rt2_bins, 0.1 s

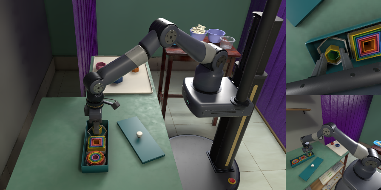R 629 261 34, 0 0 -100, 2 100 0, 33. Base. Camera 581 1075 754, -14 -82 -56, -99 13 6

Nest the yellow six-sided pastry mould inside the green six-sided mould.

0 128 128 127 128 128 128 199 128 128 128
